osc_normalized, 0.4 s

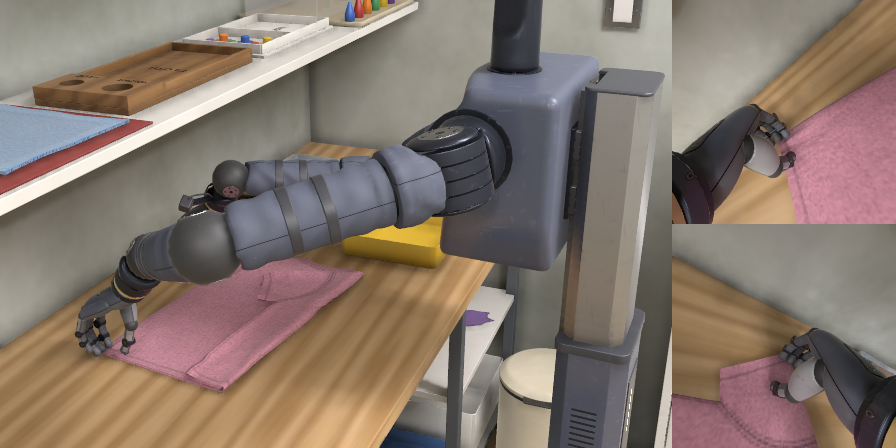R 718 -97 16, 0 0 -100, 97 -26 0, 37, tips 15 21 125, 21 73 126, 3 73 125, -12 74 122, -27 76 109. L 646 256 15, 0 0 -100, -100 -1 0, 25, tips 16 -29 123, 21 -68 125, 4 -70 125, -12 -66 122, -28 -69 109. Base. Camera -293 1288 798, 41 -83 -39, -90 -44 -2

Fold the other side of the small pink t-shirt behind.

[-0.029, 0.009, 0.000, 0.000, 0.000, 0.000, 0.61, -0.002, 0.044, 0.001, 0.000, -0.050, 0.000, 0.002, -0.047, 0.000, 0.000, -0.043, 0.000, -0.001, -0.043, 0.000, -0.036, -0.004, -0.005, 0.000, 0.000, 0.000, 1.00, 0.023, -0.183, -0.083, -0.006, 0.110, -0.036, 0.002, 0.073, -0.019, 0.000, 0.026, 0.000, -0.003, 0.025, 0.000, 0.000, 0.000, 0.000]
